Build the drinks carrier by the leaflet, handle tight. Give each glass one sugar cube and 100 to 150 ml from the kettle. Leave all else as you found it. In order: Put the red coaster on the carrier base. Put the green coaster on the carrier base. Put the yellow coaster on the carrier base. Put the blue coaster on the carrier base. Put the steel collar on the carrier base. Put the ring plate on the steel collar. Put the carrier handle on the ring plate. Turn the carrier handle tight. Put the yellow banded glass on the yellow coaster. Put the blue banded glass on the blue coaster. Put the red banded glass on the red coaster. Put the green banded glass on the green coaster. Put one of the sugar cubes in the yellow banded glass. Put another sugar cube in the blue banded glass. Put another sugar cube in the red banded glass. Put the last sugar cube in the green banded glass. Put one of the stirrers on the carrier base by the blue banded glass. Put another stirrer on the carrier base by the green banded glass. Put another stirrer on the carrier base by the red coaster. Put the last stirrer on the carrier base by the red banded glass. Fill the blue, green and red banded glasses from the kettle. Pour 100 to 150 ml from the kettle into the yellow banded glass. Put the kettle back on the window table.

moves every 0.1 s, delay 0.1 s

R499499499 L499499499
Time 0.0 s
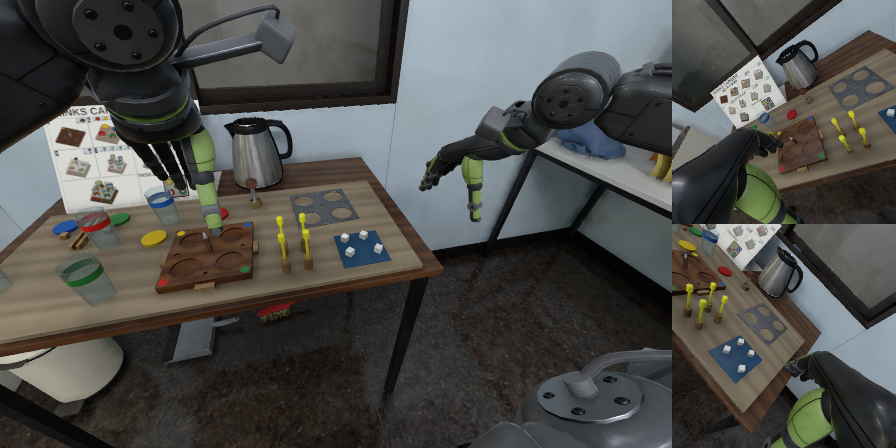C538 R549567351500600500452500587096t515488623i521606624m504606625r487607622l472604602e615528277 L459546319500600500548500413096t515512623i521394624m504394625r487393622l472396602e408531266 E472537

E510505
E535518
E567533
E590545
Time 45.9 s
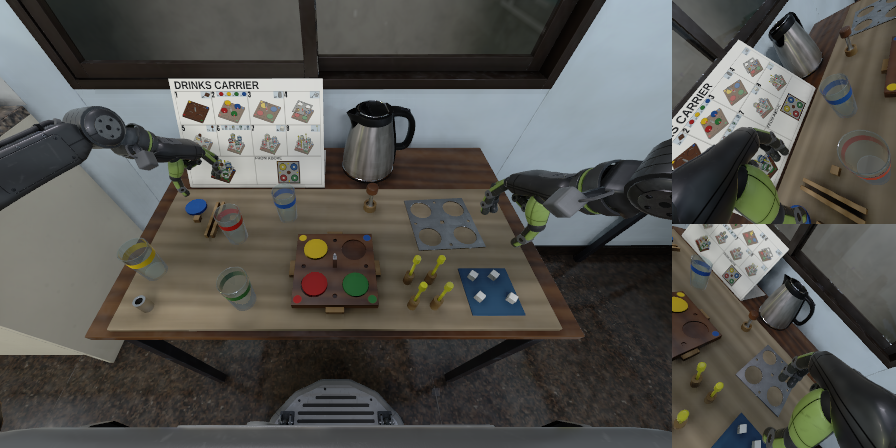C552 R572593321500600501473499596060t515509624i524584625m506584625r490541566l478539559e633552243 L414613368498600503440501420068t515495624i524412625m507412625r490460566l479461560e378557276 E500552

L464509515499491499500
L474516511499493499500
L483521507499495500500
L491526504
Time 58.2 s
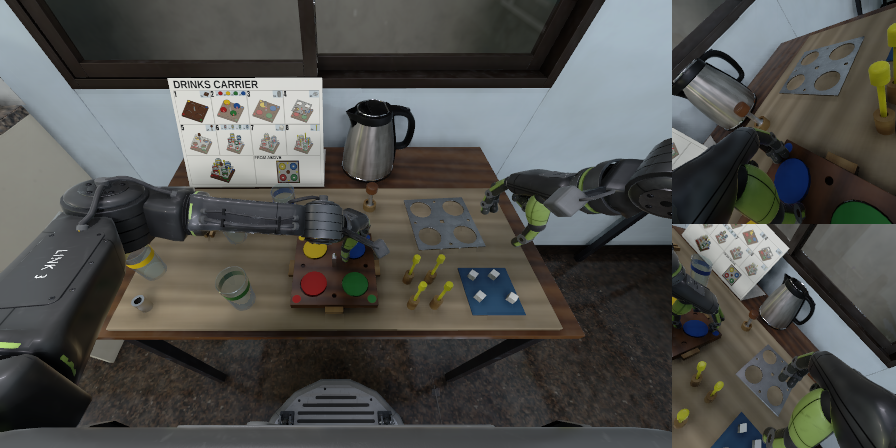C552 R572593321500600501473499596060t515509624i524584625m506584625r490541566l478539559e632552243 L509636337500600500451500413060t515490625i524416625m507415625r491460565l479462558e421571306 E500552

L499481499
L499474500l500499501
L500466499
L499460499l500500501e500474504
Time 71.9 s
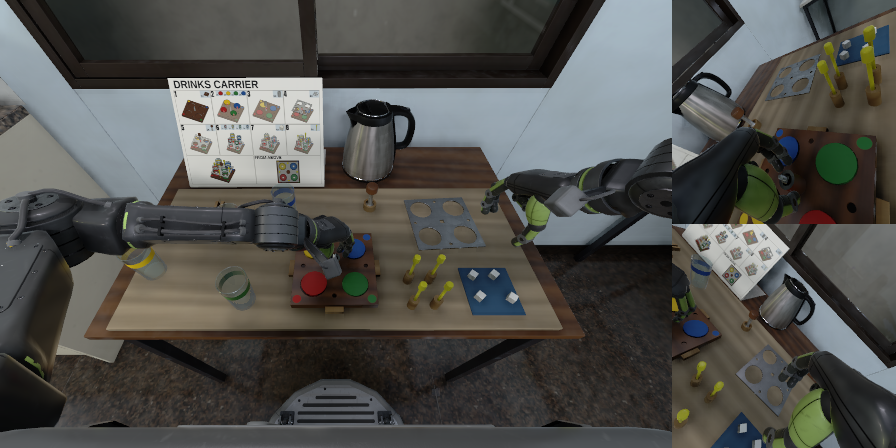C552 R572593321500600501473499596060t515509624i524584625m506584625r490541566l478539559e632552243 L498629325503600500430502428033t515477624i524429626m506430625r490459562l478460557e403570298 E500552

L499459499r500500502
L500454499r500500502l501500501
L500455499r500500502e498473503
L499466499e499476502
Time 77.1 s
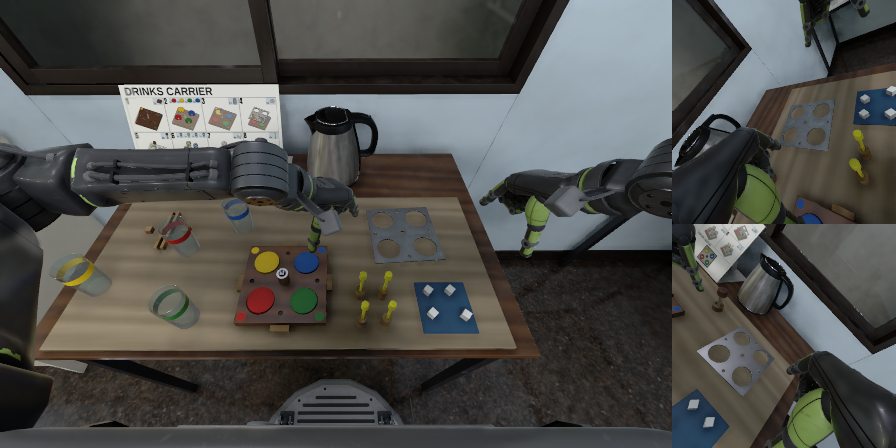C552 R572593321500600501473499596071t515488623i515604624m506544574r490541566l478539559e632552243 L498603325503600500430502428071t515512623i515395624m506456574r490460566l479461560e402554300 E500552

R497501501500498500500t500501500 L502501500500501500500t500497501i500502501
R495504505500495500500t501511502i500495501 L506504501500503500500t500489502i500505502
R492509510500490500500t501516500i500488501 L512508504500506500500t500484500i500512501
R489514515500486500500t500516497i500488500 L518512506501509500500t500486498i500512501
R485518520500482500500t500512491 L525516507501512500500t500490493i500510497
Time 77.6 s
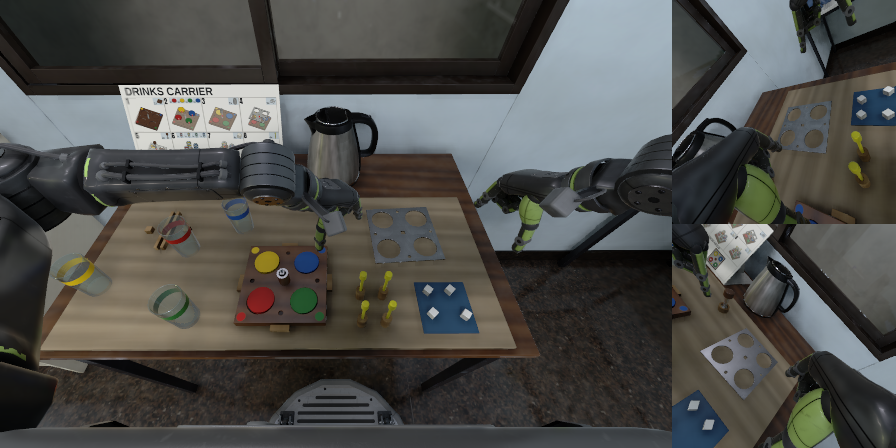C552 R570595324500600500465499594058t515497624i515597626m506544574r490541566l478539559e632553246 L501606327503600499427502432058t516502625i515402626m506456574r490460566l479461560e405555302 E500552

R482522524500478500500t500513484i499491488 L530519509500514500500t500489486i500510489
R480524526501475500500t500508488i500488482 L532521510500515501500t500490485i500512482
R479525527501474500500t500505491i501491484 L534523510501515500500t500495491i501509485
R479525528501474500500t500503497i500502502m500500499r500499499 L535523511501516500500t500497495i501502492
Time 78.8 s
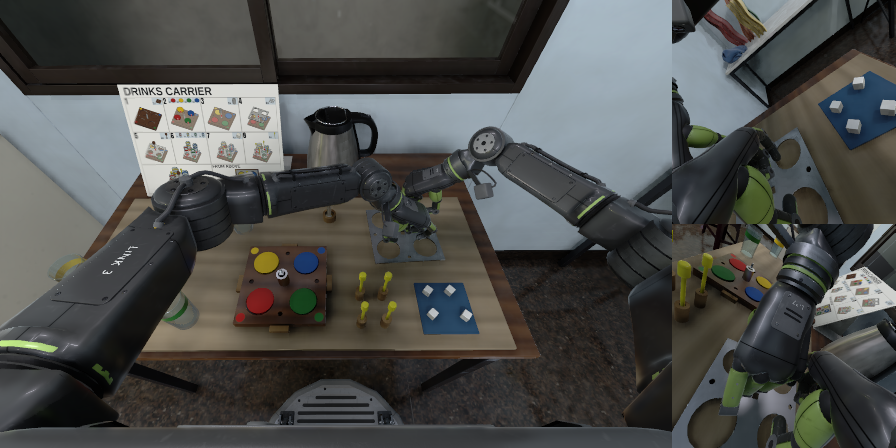C552 R545629358499600499401500511026t516518607i516576607m506543574r490540566l479539559e601575292 L541635339500600500401500489028t516483607i516423608m506456574r490460566l479461559e449574308 E500552

R491515511501489500500 L503506500500501500500
R495510505501494500500
R497506501
R499502500
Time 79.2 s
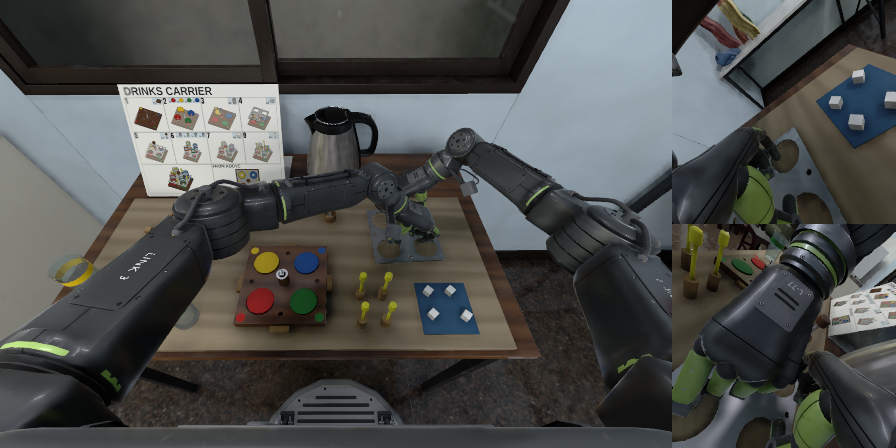C552 R541637364499600500400499493029t516517607i516578608m506543574r490540566l479539560e589578299 L544638340500600499400500492029t516483607i516423608m506456574r490460566l479461559e454576307 E500552

hold
hold
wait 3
R499498498
hold
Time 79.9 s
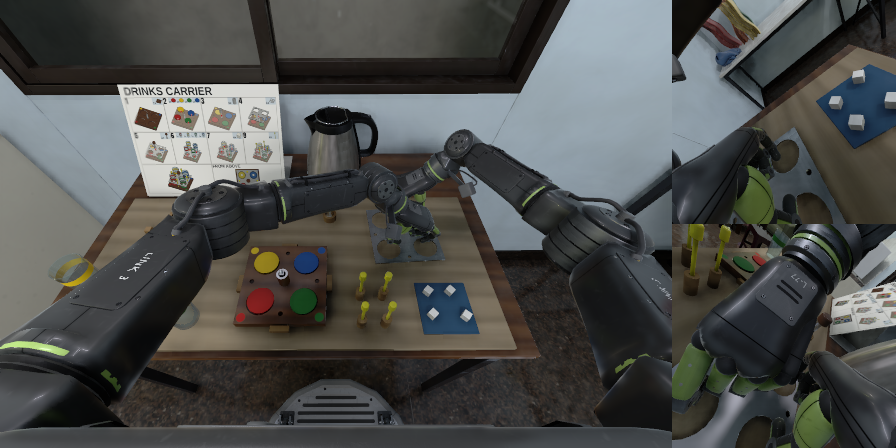C552 R541638364500600500400500493029t516517607i516578608m506543574r490540566l479539560e588578300 L544638340500600500400500492029t516483607i516423608m506456574r490460566l479461559e454576307 E500552

R499499499
hold
R498499499500499500500
L499499499
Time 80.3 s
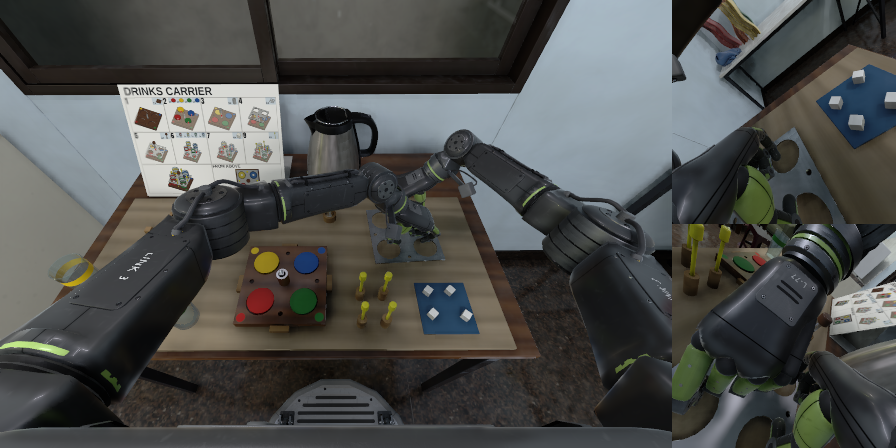C552 R541638364500600500400500493029t516517607i516578608m506543574r490540566l479539560e588578300 L544638340500600500400500492029t516483607i516423608m506456574r490460566l479461559e453576307 E500552

R499499499 L499500499
R500501499e498498502 L499502498
R499505499e496500502 L498504498
R499507499e495502502 L498507499
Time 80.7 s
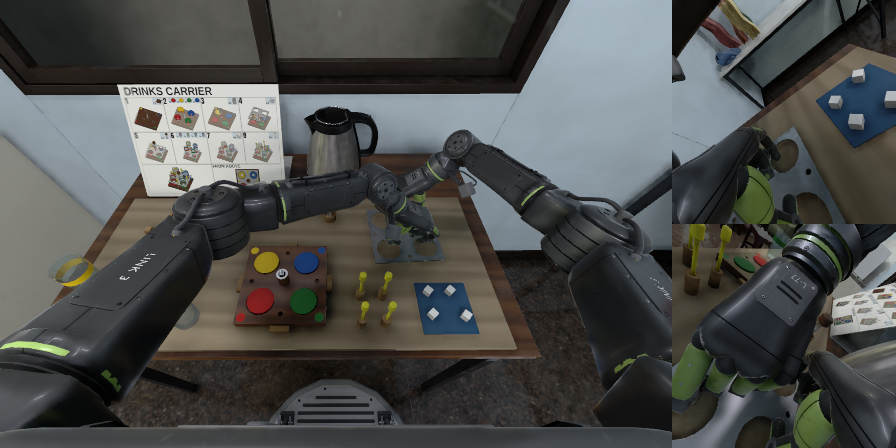C552 R541638364500600500400500492029t516517607i516578608m506543574r490540566l479539560e587578300 L544639340500600500400500492029t516483607i516423608m506456574r490460566l479461559e454576307 E500552

R498509499 L498509499
R499511499 L498510498
R499510499 L498509499
R500507499 L499507499
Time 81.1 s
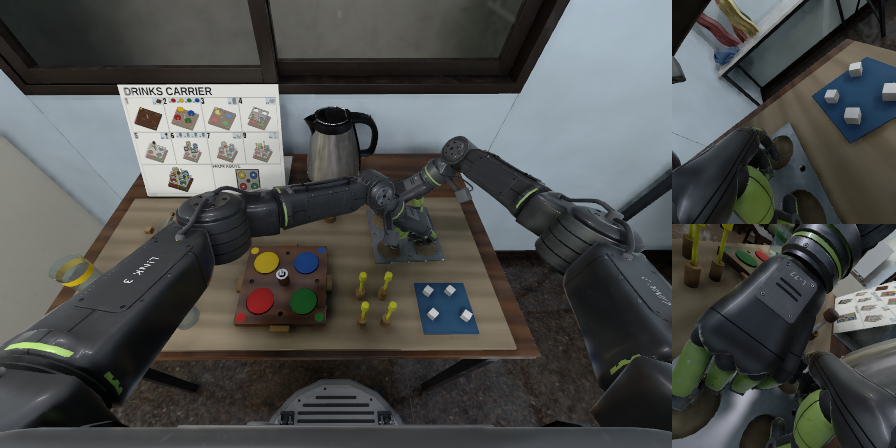C552 R540643364500600500400500492029t516517607i516578608m506543574r490540566l479539560e586579300 L544643340500600500400500492029t516483607i516423608m506456574r490460566l479461559e454579306 E500552

R499504499 L500504499
L499502499
R499501499
hold
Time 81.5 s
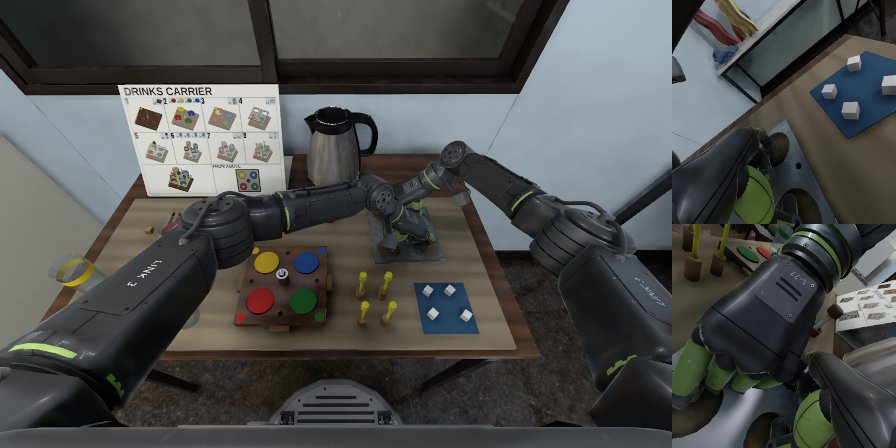C552 R541645365500600500400500492029t516517607i516578607m506543574r490540566l479539560e585580301 L544645340500600500400500492029t516483607i516423607m506456574r490460566l479461559e455580305 E500552

L499501499
Rt500506500i500494500 Lt501494499i501506500
Rt501512499i501488500 Lt501487499i501512500
Ri501488500 Li501512500
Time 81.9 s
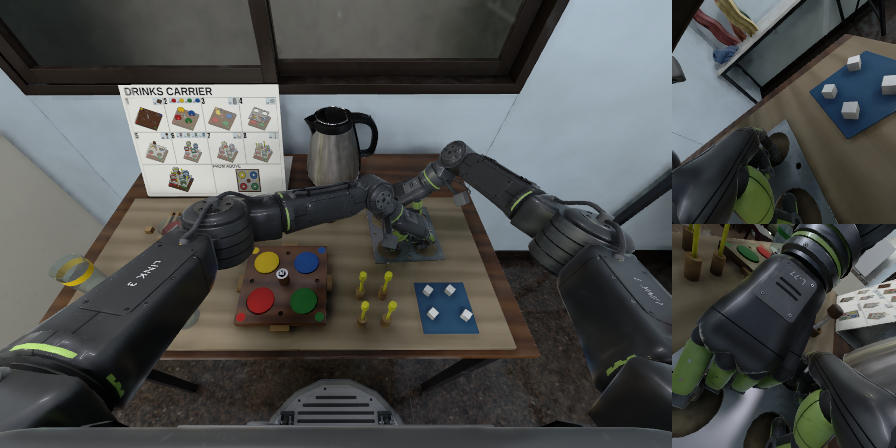C552 R541645365500600500400500492025t516519607i516575607m506543574r490540566l479539560e584580301 L544645340500600500400500492025t516481607i517426607m506456574r490460566l479461559e455580306 E500552

Rt500500499i500500499m500500499 Lt500499500i500501500r500500499
Rt500501499i500500499m500500497r500500498l500500498 Lt500499499i500500499m500500497r500500497l500500498
Ri500501499r500500497 Ll500500497
R499500498t500503500i500498500m500500497l500500497 Lt500497499i500503499m500500497r500500497
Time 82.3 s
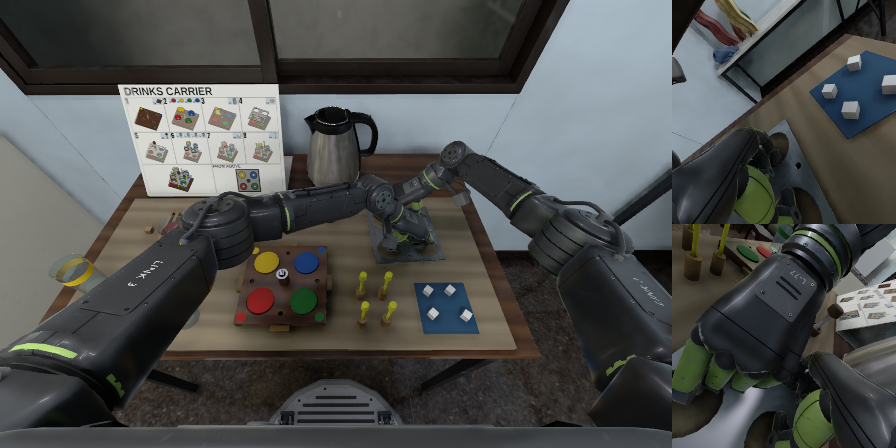C552 R541645365500600500400500492019t517523606i517570606m506543573r490540565l479539559e584580301 L544645340500600500400500492018t517476606i517430607m506456573r490460564l479461558e455580305 E500552

Ri500497500m500500497r500500497 Lm500500497r500500497l500499498
Rr500501498l500501498 Lm500500497r500499498
Rt501504500m500500498 Ll500499499
R499499498i501497499r499501499 L499499499r500499499
R499497498t501504499 L499497499i500504500
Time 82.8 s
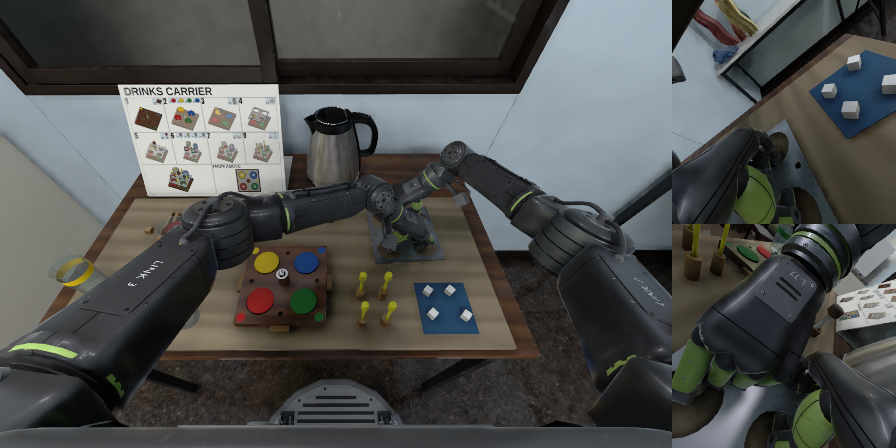C552 R541645365500600500400500492018t516524606i517570607m506543569r490541562l478540556e584580300 L544646340500600500400500492018t517476606i517430607m506456569r490459561l479460556e455580305 E500552

R499494499l501500499 L499495499
R499491499i500496499r500500499 L499491499t501496499l500500499
R499485499t500505499i500495499m500501499 L499485499t501494498i501505498m500500499r499500499e498490504
R499480499i500494499m500501498r500501498l500500498 L499480499
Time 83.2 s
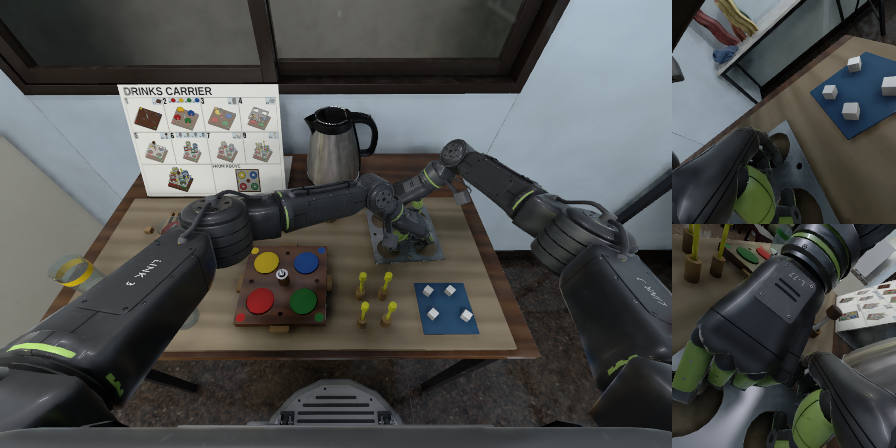C552 R541644364500600500400500492018t517524606i517570607m506543568r490541561l479540555e585580300 L544644340500600500400500492018t517476606i517430608m506456568r490459561l479460555e454579305 E500552

R499474499t501507498i501494498m500500497r500501498 L499474499t501493498i501506498m500499498r500499498l500499498
R499469499 L499469498
R499466499t501509497i501492497m500500498r500501498l500501498 L499466498t501492498i501508497m500500497r500499498l500499498
R499465498 L500465498
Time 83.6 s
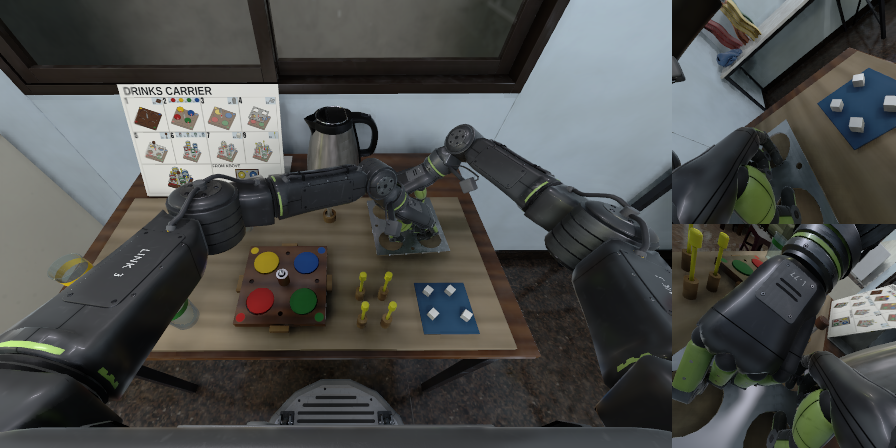C552 R540633364500600500400500492018t517524607i517569608m506544566r490542559l478540553e589576300 L543634340500600500400500492018t517476606i517430608m506456566r490458559l478459553e452573308 E500552

R499465499m500501498r500501498e505482502 L500465499t501491497m500500497r500499498l500500498e498480504
R498466499500500500500 L498466498
R493470496 L493470496
R487475492 L487475492
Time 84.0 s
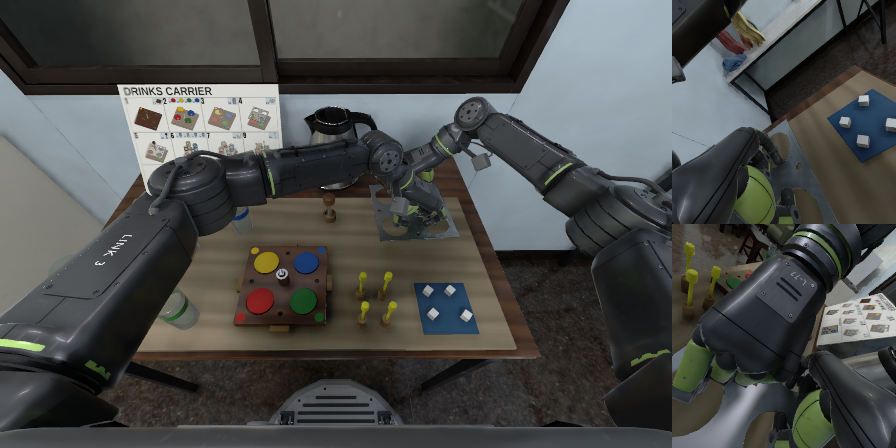C552 R540619364500600500400500492018t517524607i517569608m506545564r490543557l478541552e592569300 L543619340500600500400500492018t517476607i517430608m506456563r490457557l478459551e450565310 E500552

R479481488500501500500 L479481488500501500500
R472488484 L471488484
R466494481500502500500 L465494480500501500500e461495498
R462498479 L461498479500502500500e460496496
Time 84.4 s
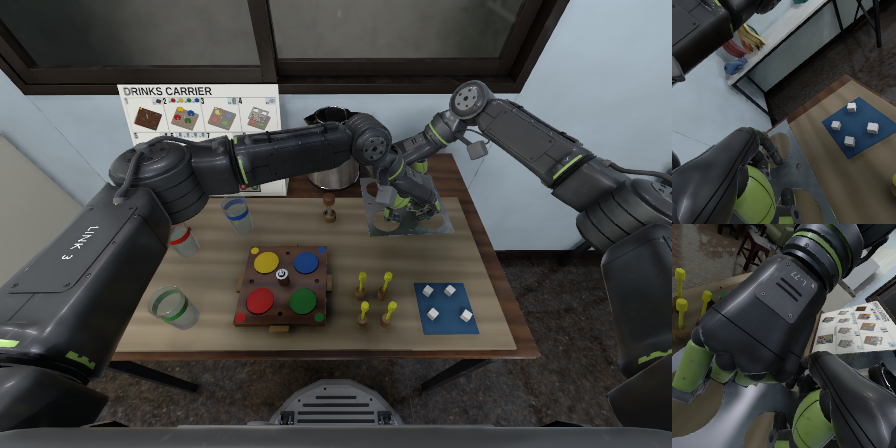C552 R532611360500600500400500493018t517524607i517569608m506545563r490543557l478541551e593567300 L535611335500600500400500493018t517476607i517430608m506456563r490457557l478459551e439561310 E500552

R460499478500501500500 L460499478
R460498478500502500500e492499505 L460499478500502500500
R460498478 L460499478
R461498478500502501500 L460499478499501500500
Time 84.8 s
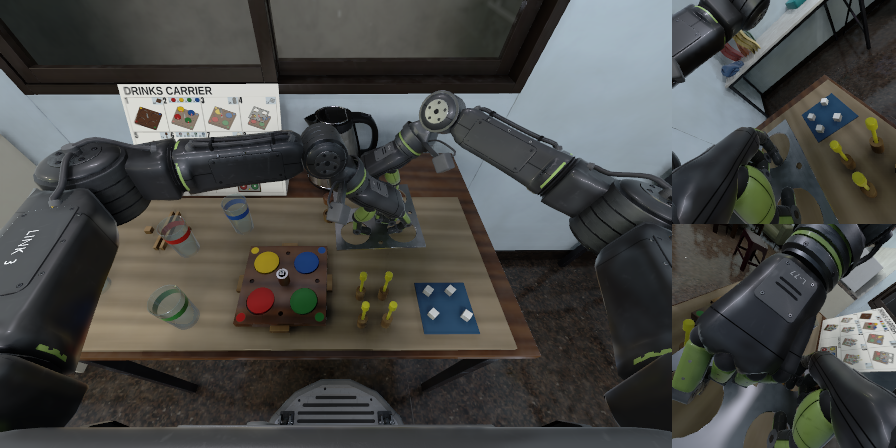C552 R516610350501600500400501495018t517524607i517569608m506545563r490543557l478541551e592567301 L518611326500600501400500495018t517476607i517431608m506456563r490457557l478459551e421559307 E500552

R461499478 L460499478499502500500
R462499479500501500500 L462499479
R467498482500501500500 L467500481500501501500e471497483
R473498485 L474500485500501501500e476496485
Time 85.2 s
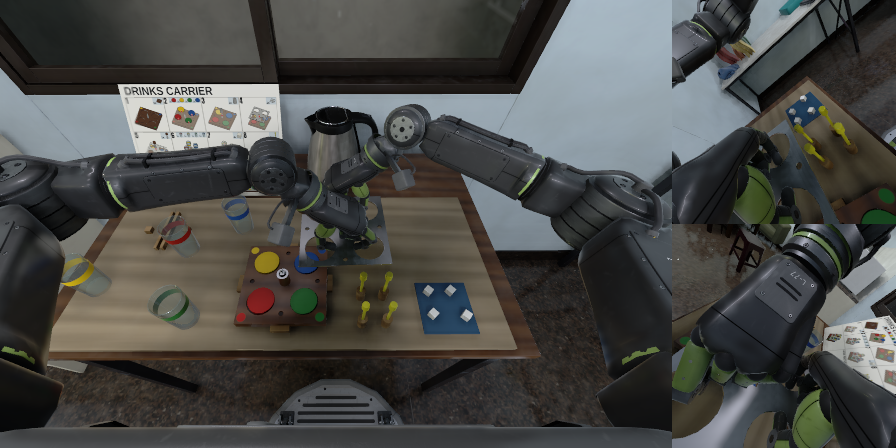C552 R499611341500600500400500497018t517524607i517569608m506545563r490543557l478541551e586568304 L501611317501600500400501497018t517476607i517431608m506456563r490457557l478459551e403560299 E500552

R483499490500501500500 L483499489
R490498494 L490499493
R496498497500501501500
L500499498500501500500
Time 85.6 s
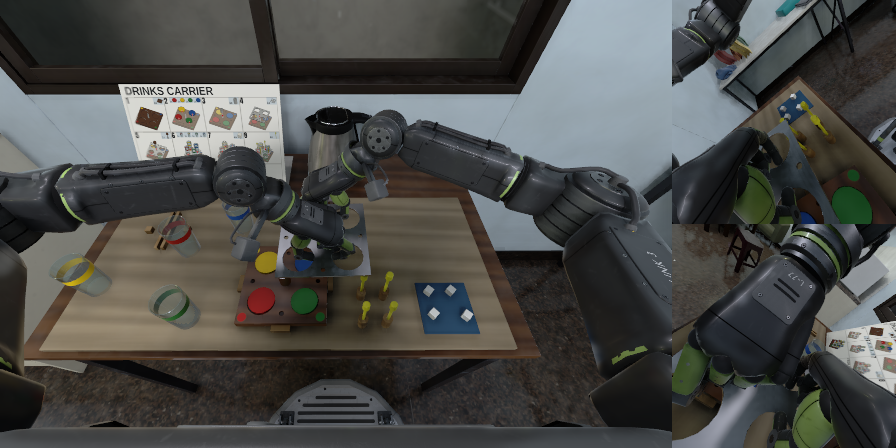C552 R491610336501600500400501498018t517524607i517569608m506545563r490543557l478541551e582568306 L492611313500600500400500498018t517476607i517431608m506456563r490457557l478459551e396559294 E500552

hold
hold
B500501500
B496509500
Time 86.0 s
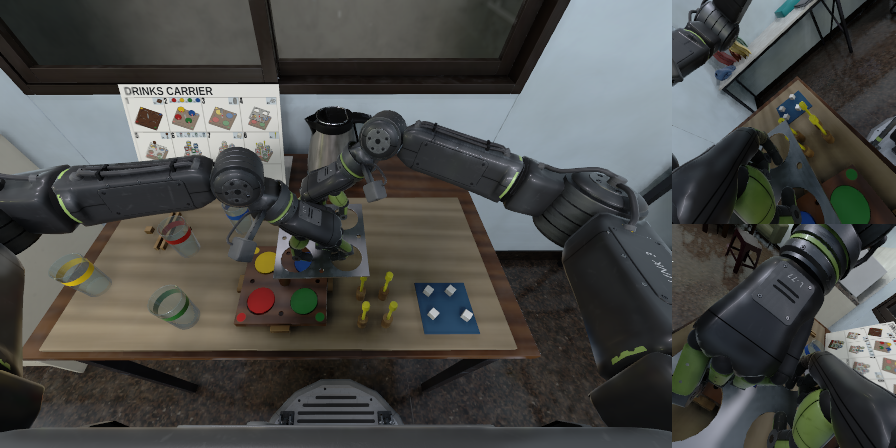C552 R490610336500600500400500499018t517524607i517569608m506545563r490543557l478541551e582568306 L492611312500600500400500499018t517476607i517431608m506456563r490457557l478459551e395559294 E500552

B491522500
B486535500
B483542501
B483541501
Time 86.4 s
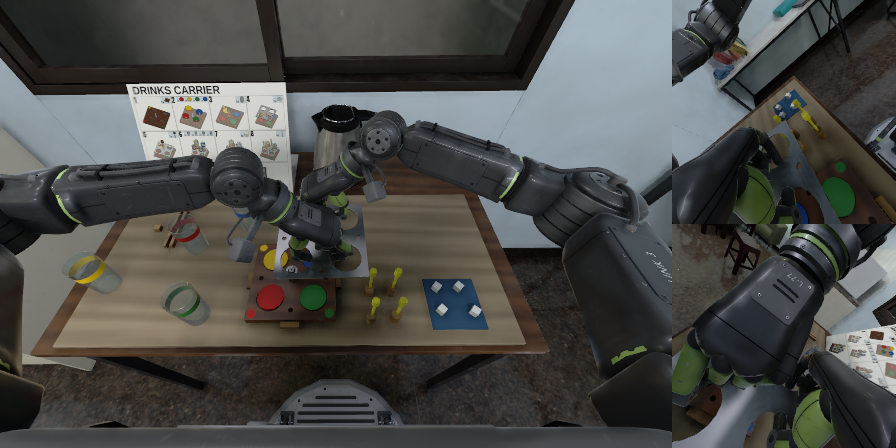C552 R489610336499600500400499499018t517524607i517569608m506545563r490543557l478541551e579568305 L491611312500600500400500499018t517476607i517431608m506456563r490457557l478459551e392559293 E500552

B487531500
B493516500
hold
hold
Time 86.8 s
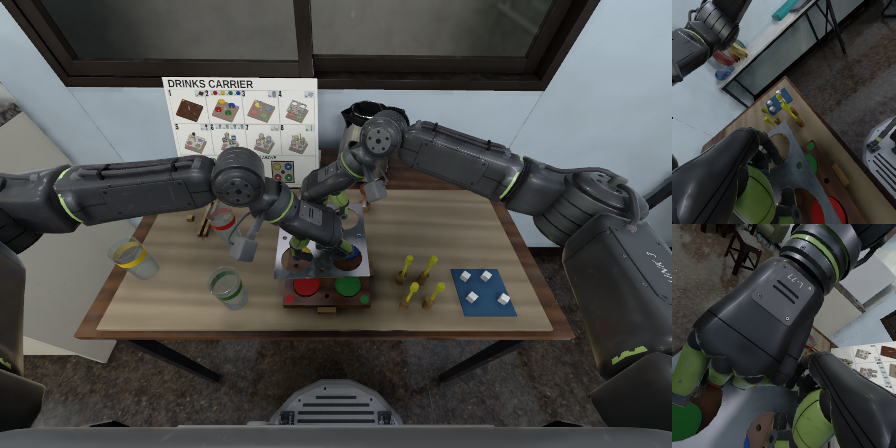C552 R492610337501600500400501499018t517524607i517569608m506545563r490543557l478541551e585568307 L494611313501600500400501499018t517476607i517431608m506456563r490457557l478459551e399559296 E500552

hold
hold
hold
L498498498500500500500
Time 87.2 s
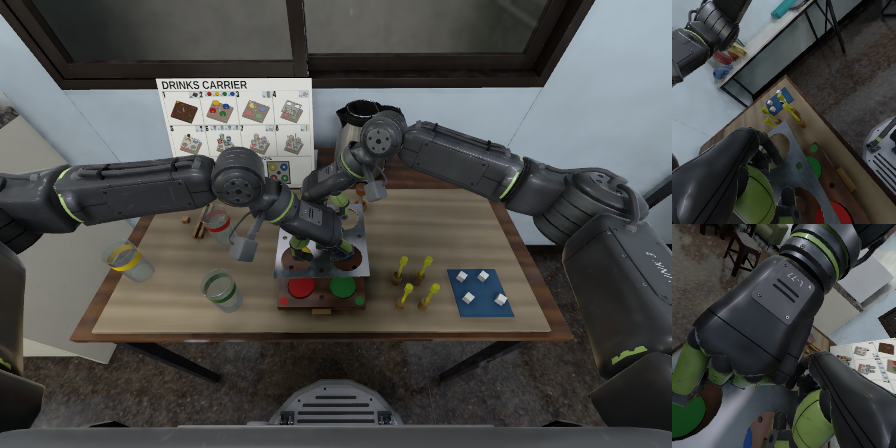C552 R490610336499600500400499499018t517524607i517569608m506545563r490543557l478541551e581568305 L492611312500600500400500499018t517476607i517431608m506456563r490457557l478459551e394559293 E500552

hold
hold
hold
R501501499 L501501499
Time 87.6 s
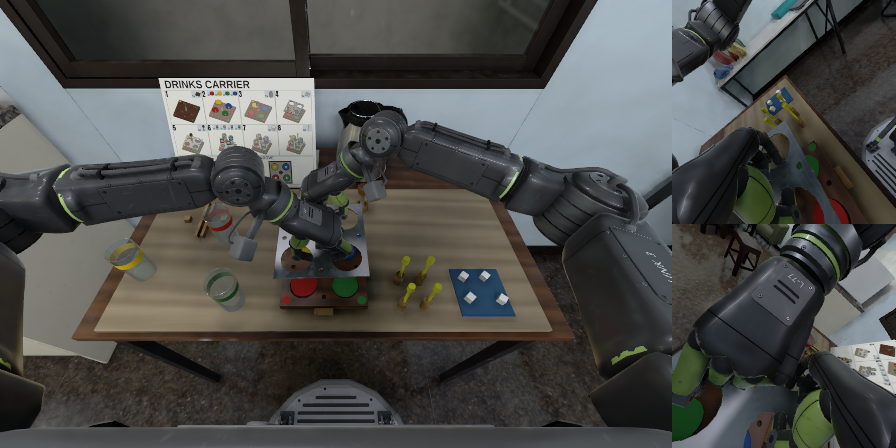C552 R490610336500600500400500499018t517524607i517569608m506545563r490543557l478541551e582568306 L492611312500600500400500499018t517476607i517431608m506456563r490457557l478459551e395559294 E500552

R500504499 L500504499
R500509499 L500509499
R500513499 L500513499
R501517499 L501516499
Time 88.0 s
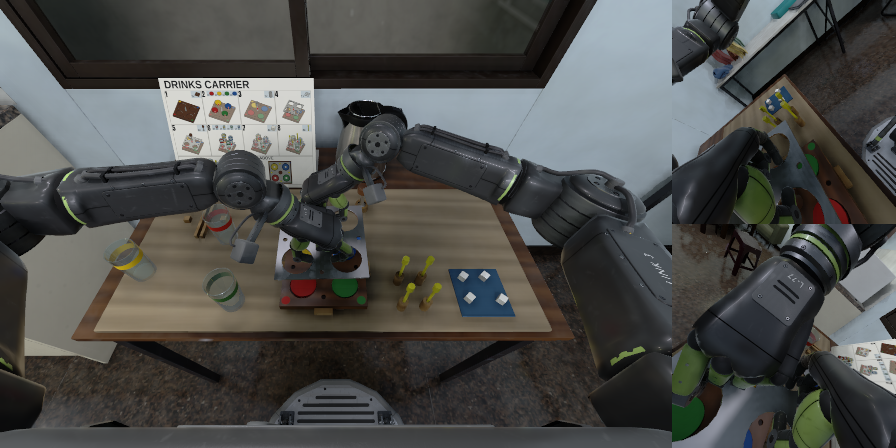C552 R490613336500600500400500499018t517524607i517569608m506545563r490543557l478541551e582569306 L492613313500600500400500499018t517476607i517431608m506456563r490457557l478459551e396560294 E500552

R501519499 L501519499
R501518499 L500518499
R500514499 L500515499
R500510499 L500509499
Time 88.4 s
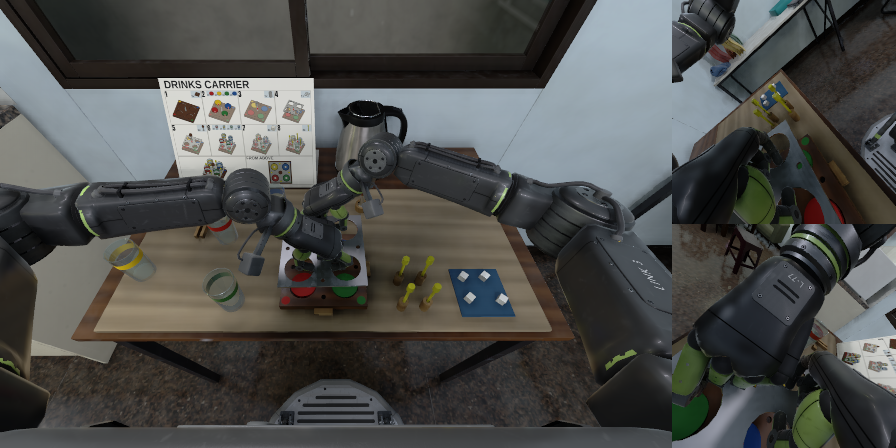C552 R491621336500600500400500499018t517524607i517569608m506545563r490543557l478541551e581574304 L492622312500600500400500499018t517476607i517431608m506456563r490457557l478459551e396565294 E500552

R500506498 L501505499
L501502499
hold
hold
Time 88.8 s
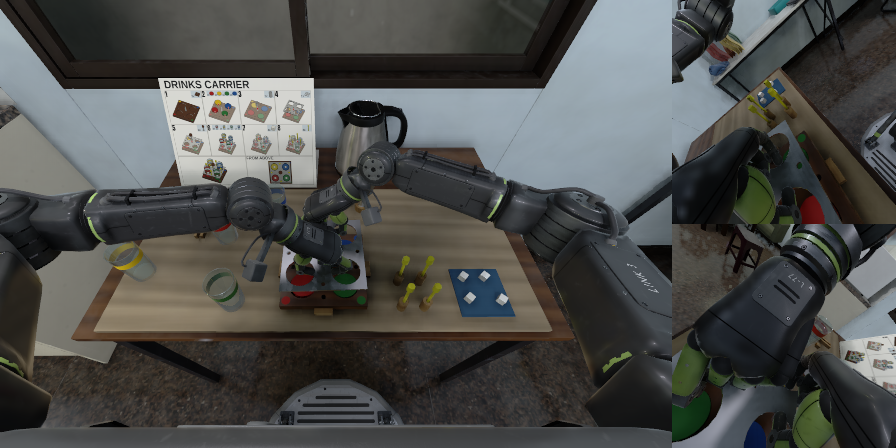C552 R491624336500600500400500499018t517524607i517569608m506545563r490543557l478541551e581575304 L492625312500600500400500499018t517476607i517431608m506456563r490457557l478459551e396567293 E500552

hold
hold
Lt499491497m500499500r499500499
R501499499 L501498499
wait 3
R500499499 L501500500
R500500500500501500500 L501500500500501500500
R501501499 L500501500
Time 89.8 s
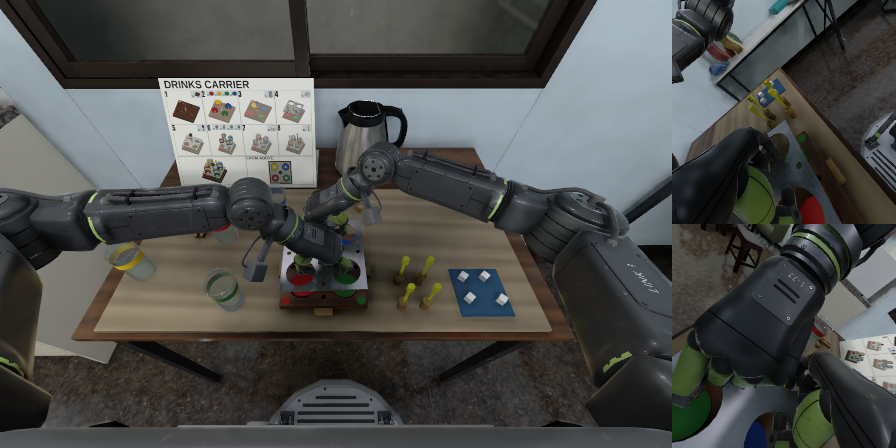C552 R491624336500600500400500499018t517524607i517569608m506545563r490543557l478541551e581575304 L493625312500600500400500499018t517476607i517431608m506455563r489457556l478459551e397567294 E500552

R501502499500501500500 L500501499500501500500
R501503499500502500500 L500502499499502500500
R501503499 L500503499
R501504499 L501504499
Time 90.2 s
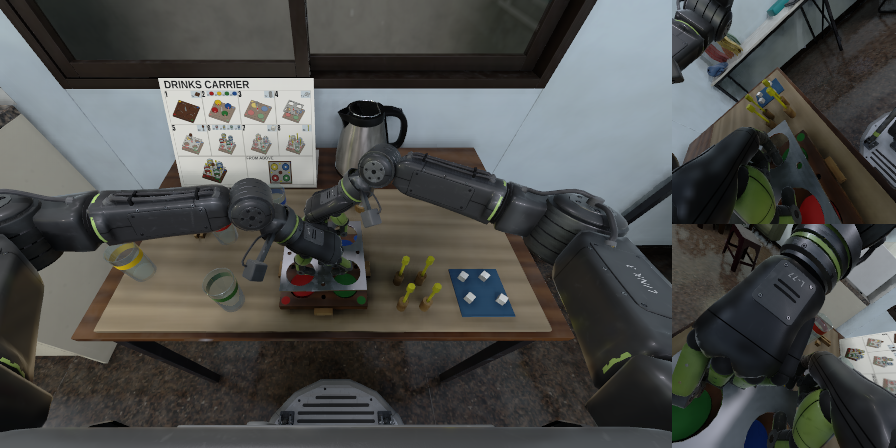C552 R491626336500600500400500501018t517524607i517569608m506545563r490543557l478541551e582576304 L492626313500600499400500501018t517476607i517431608m506455563r489457556l478459551e397567294 E500552

R501505499 L501505499
R500506499 L500506499
R500506499 L500506499
R500505499 L500505499
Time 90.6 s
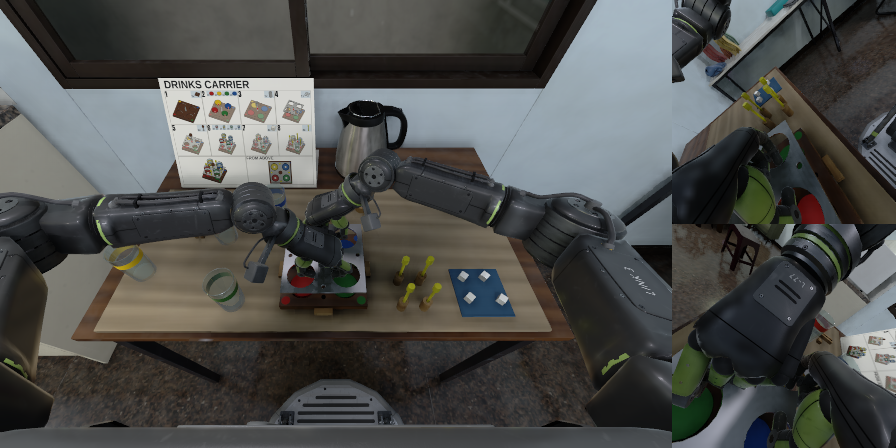C552 R491628336500600500400500501018t517524607i517569608m506545563r490543557l478541551e581577303 L492629313500600499400500501018t517476607i517431608m506455563r489457556l478459551e397569293 E500552

R500504499 L501504499
R500503499 L501503499
R500502499 L501502499
hold
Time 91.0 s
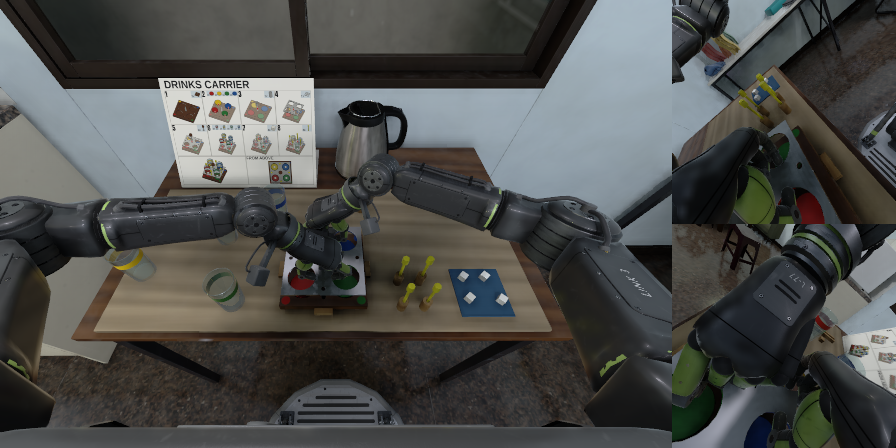C552 R491631336500600500400500501018t517524607i517569608m506545563r490543557l478541551e581579303 L492631313500600499400500501018t517476607i517431608m506455563r489457556l478459551e397570293 E500552

hold
Rt500505499i501496499 Lt499496499i501504499
Rt501500500i500499500 Lt500500501i500501500
Rt500498500i500502500 Lt500502500i500498500
Rt499495501i499505500 Lt499505501i499495500
Rt498493500i499507500m500499503r500499502l500500501 Lt499507500i499492500m500501503r500501502l500500501
Rt499495500m500499506r500498504l500499504 Li499495500m500501506r501503503l501502505
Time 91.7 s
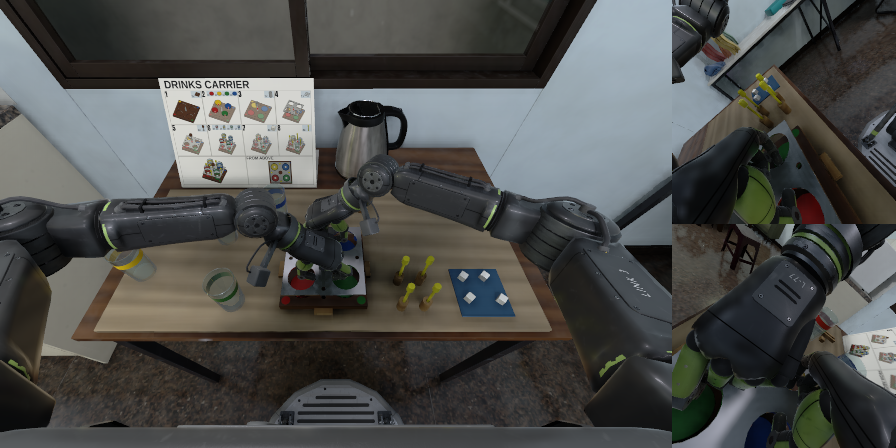C552 R491631337500600500400500501021t516522607i517571608m506545563r490543557l478541551e581579303 L492632313500600499400500501021t517478607i517429608m506455563r489457556l478459551e398570293 E500552

Rm500500506r500499503l500499503 Lt500502499r500502506l501501504
Rm500500506r500497504l501498505 Lm500500506r500501504l501502504
R501497499m500500505r500498504 L500497500m500500505l501501504
R501493499l501499504 L500493500m500501505r500500502l501501504
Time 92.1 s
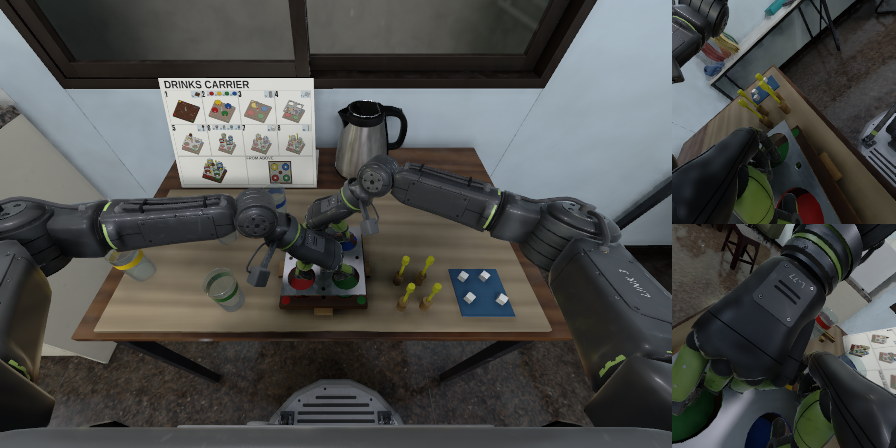C552 R491631336500600500400500501028t515517607i516576608m506544570r490541561l478540555e581579303 L492632313500600499400500501028t516483607i516424608m506456569r490460561l478460555e398570293 E500552

R501487499m500500502r500500502 L500487499r500500502l500500503e499491502
R500480499r500500502e501488504 L500481498r500500502
R504475499r500501501 L496475499r500500502
R511473499r500501501 L490473499r500500502
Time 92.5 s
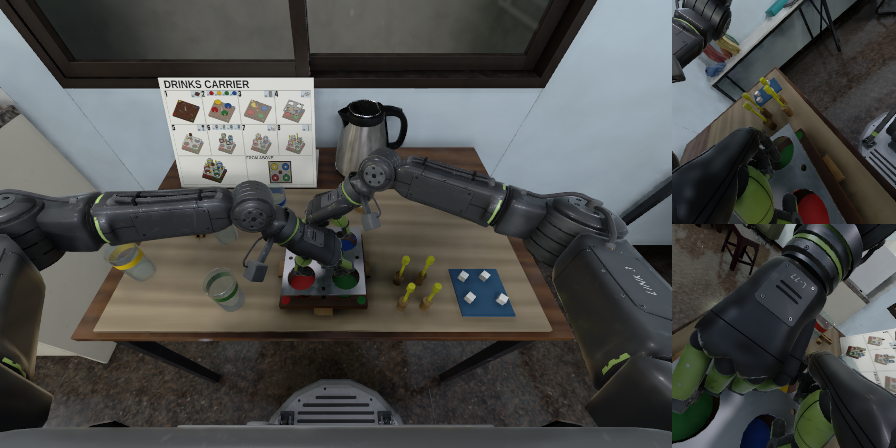C552 R491626336500600500400500502028t516517607i516576608m506544574r490539565l479539559e582576304 L492627313500600499400500501027t516482607i516424608m506457574r490460564l478461559e397567294 E500552

R518474499r500501501 L483475499r500500502
R524476499 L477476499
R524481499 L477480499
R518487499 L483487499
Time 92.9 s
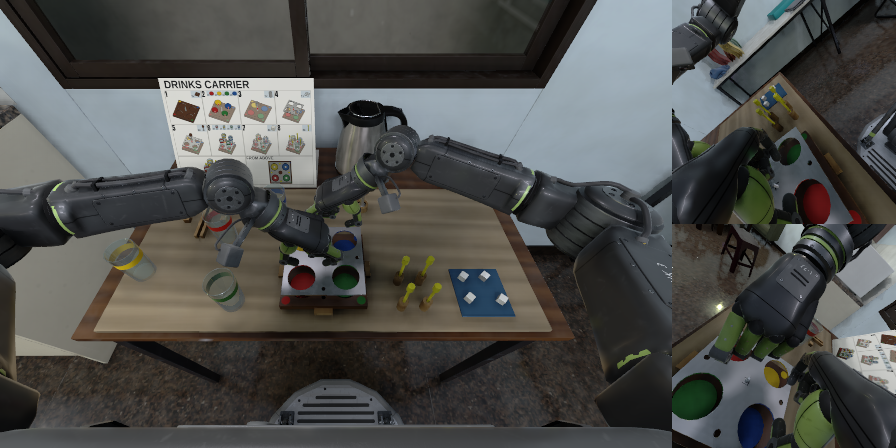C552 R498615337500600500400500502028t516517607i516576608m506544574r490540566l479539559e588571302 L485616313500600499400500501027t516482607i516424608m506457574r490460566l478461559e391562289 E500552

R510493499499500500500 L490493499
R504497499 L496497499
hold
hold
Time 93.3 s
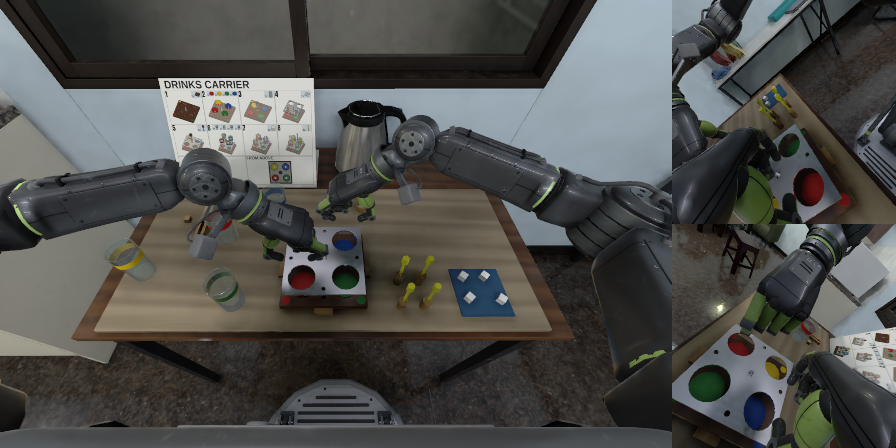C552 R503612337499600499400499502028t515517607i516576608m506544574r490540566l479539559e592569301 L480612313500600499400500501027t516482607i516424608m506457574r490460566l478461559e387560286 E500552

hold
Rt501500500i500501502m500500501
Rt502496508i500507510m500501512
Rt502486515i502518516m499514535
Rt499477515i505524513m499537546
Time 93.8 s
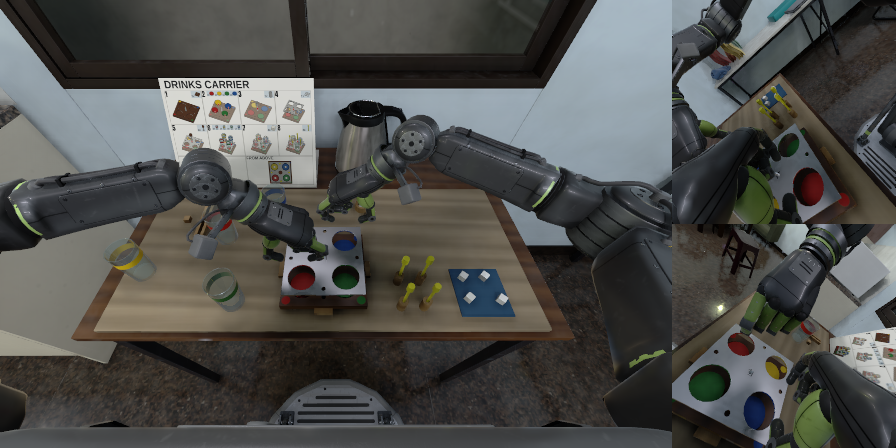C552 R503612337500600499400500502033t517515612i516582615m506544582r490540566l479539559e592569301 L480612313500600499400500501027t516482607i516424608m506457574r490460566l478461559e387560286 E500552

Rt499477508i507519506m501557537
Ri506509501m501547517
Rt499494499i503503500m501528502
Rt499498500
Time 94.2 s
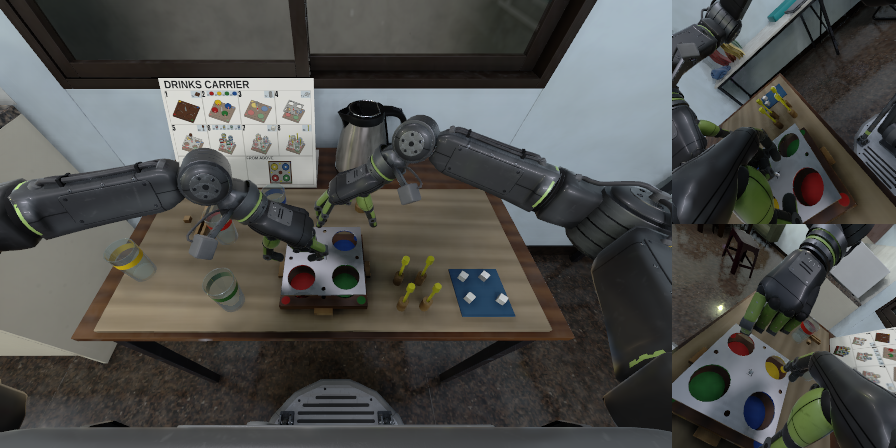C552 R503612337500600499400500502096t516490624i523605625m506600627r490540566l479539559e592569301 L480612313500600499400500501027t516482607i516424608m506457574r490460566l478461559e387560286 E500552

hold
hold
hold
R502499503t500502500i500499500m500498500 L497498499500498500500
R503499507t500509502i500494501m500494500r500500498l500500499 L492496500500495500500
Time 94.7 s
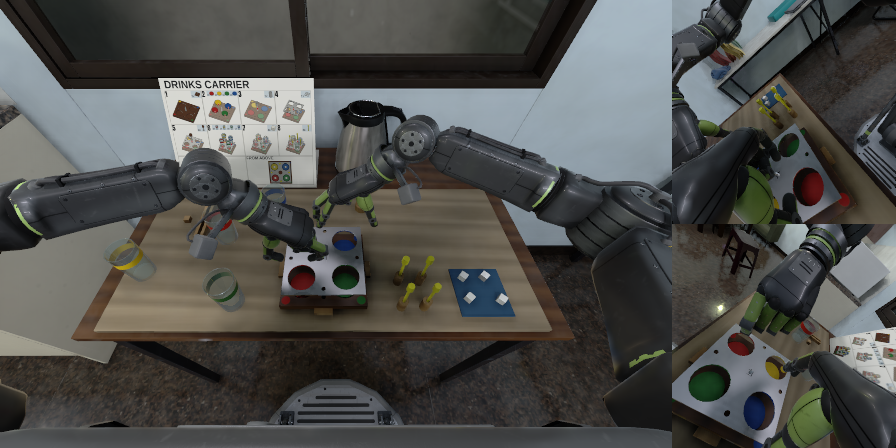C552 R503612337500600499400500502096t515488623i523604625m506606625r490540566l479539559e592569301 L480612313500600499400500501027t516482607i516424608m506457574r490460566l478461559e387560286 E500552

R504498512t500514501i500490500m500489500r500500501l500500501 L484493501501490500500
R506498517t500514500i501493499m500488500r500500501 L476492502501485500500
R508497524501499500500t500510499i501496498m500488500r500500501l500500501 L468489502500480500500
R510497529t499511500i500492499m500488500e489495507 L463487502500476500500e475488464
